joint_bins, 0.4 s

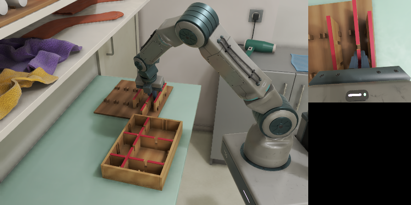R joints 8 38 -44 107 9 37 65, 399 -391 895, -16 -32 -93, -91 42 1, 7. Torso joints 477. Base. Camera 523 726 1561, -10 -84 -53, -99 12 -1

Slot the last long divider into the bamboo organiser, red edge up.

124 121 123 127 124 135 129 0 128 128 128 128
